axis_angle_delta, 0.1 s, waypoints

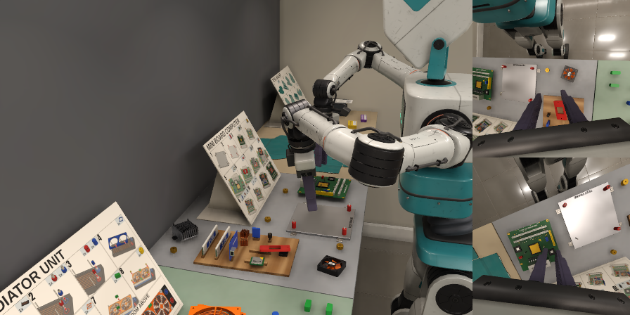R 392 -178 136, 0 1 -100, 51 86 1, 20. L 362 214 181, -12 -22 -97, -21 96 -19, 50. Base. Camera 200 1303 722, 30 -88 -36, -95 -31 -3

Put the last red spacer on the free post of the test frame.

right position: -1.5 -9.1 2.1; rotation: -0.02 0.00 1.00 22.1
left position: -0.3 -2.9 -0.5; rotation: 0.02 0.31 0.95 40.1
base: 0.0 0.0 0.0
